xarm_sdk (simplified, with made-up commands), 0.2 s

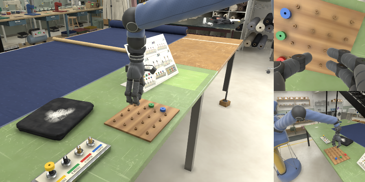R 668 -816 963, 0 1 -100, 2 100 1, 30, tips 0 -27 176, 15 25 177, -15 26 178. Base. Camera 358 16 1422, 31 -85 -43, -94 -35 0
arm.set_servo_cartesian([668.1, -816.3, 963.2, 179.6, -0.2, 178.7])
arm.set_gripper_position(168)
arm.move_thumb(0.0, -27.1, 176.2)
arm.move_index(15.2, 25.3, 177.5)
arm.move_middle(-15.2, 25.8, 177.8)
base.move(0.0, 0.0, 0.0)

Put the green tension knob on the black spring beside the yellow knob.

arm.set_servo_cartesian([653.8, -868.4, 960.0, 180.0, -0.1, 188.2])
arm.set_gripper_position(167)
arm.move_thumb(0.0, -26.6, 176.1)
arm.move_index(15.2, 25.0, 177.4)
arm.move_middle(-15.2, 25.9, 177.7)
base.move(0.1, 0.1, 0.0)
